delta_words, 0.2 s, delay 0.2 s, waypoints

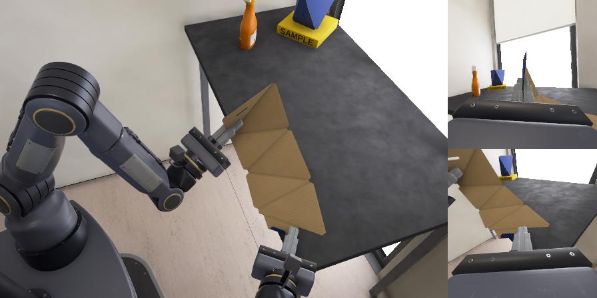R 147 693 319, 33 29 90, 94 0 -35, 0. L 29 590 543, 71 -36 60, 68 14 -72, 1. Base. Camera 1483, 0 78 62, 100 0 0

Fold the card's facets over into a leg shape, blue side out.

R left 1 down 6 near 1 tipnear 1 L right 10 up 20 near 30 tipaway 24 ccw 3 tipleft 10 close 1 B499501500
